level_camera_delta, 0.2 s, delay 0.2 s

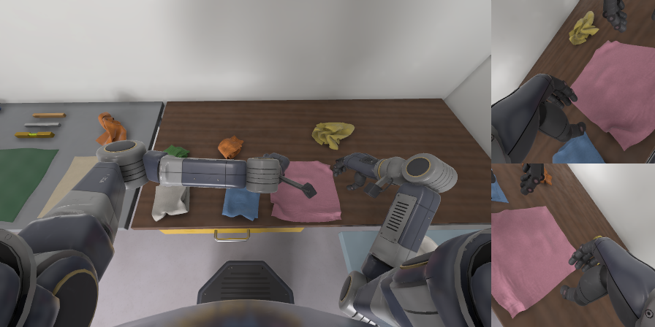R 313 567 300, 0 100 0, -45 0 89, 40, tips 15 19 124, 21 75 125, 4 75 125, -12 75 122, -28 77 109. L 98 567 299, 0 100 0, -43 1 -90, 41, tips 15 -19 124, 21 -74 125, 4 -74 125, -12 -75 122, -28 -77 109. Base. Head 0 57. Camera 1470, 0 84 54, 100 0 0

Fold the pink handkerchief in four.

R495520506500511500500t500499500i500501500m500500500r500500500l500500500 L505521508500489500500t500500500i500499500m500500500r500500500l500500501 B500500500
